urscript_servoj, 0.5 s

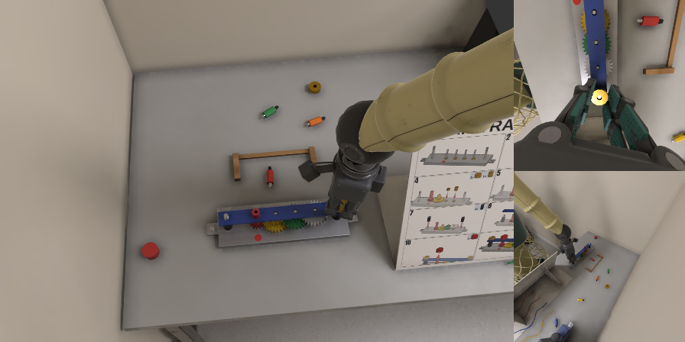R joints 139 -8 20 112 -15 -28 158, 653 -7 81, 0 1 -100, 82 -57 0, 24. Torso joints 604. Camera 392 237 829, 44 -14 -89, -34 -94 -2
servoj([2.4303, -0.1310, 0.3405, 1.9523, -0.2561, -0.4857, 2.7510])
rq_move(201)
set_torso([0.604])

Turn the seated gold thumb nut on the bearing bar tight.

servoj([2.4275, -0.1285, 0.3403, 1.9504, -0.2532, -0.4864, 2.6743])
rq_move(175)
set_torso([0.606])
